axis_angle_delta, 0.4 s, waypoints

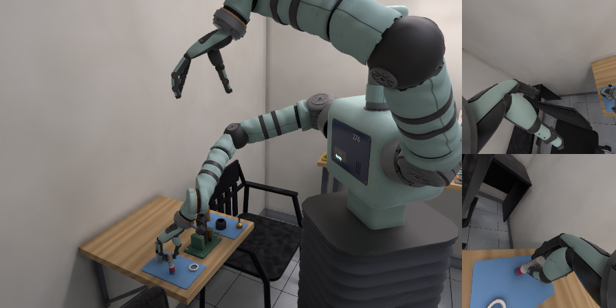R 592 -102 70, 0 0 -100, 100 0 0, 11, tips 13 27 104, 20 51 105, 5 51 105. L 478 102 612, 0 0 -100, -100 0 0, 81, tips 13 10 103, 18 -89 104, 3 -90 105. Base. Camera 546 729 722, -17 -91 -36, -98 20 -3

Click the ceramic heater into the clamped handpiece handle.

right position: -2.4 -2.6 5.1; rotation: 0.76 0.64 -0.06 0.1; gripper: 0.0; thumb: 0.1 1.0 -0.3; index: -0.1 -0.5 -0.2; middle: 0.0 -0.5 -0.2
left position: 0.0 0.0 0.0
base: 0.0 0.0 0.0
